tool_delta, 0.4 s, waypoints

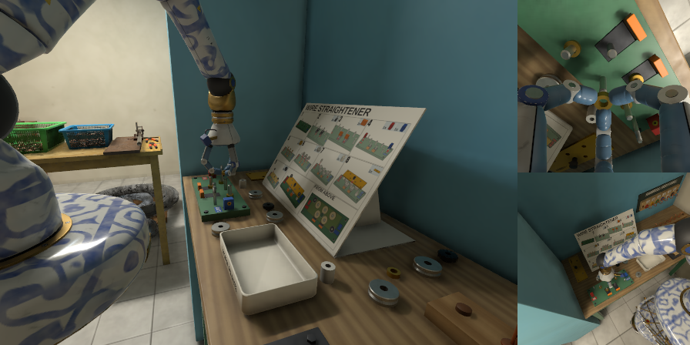R -98 215 685, 0 100 0, -63 0 78, 16, tips 0 -17 132, 14 7 131, -13 7 131. Base. Camera 280, 0 29 96, 100 -1 0

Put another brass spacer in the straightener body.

R500500510500500500485t500502499i496497497m503499498 B500500500
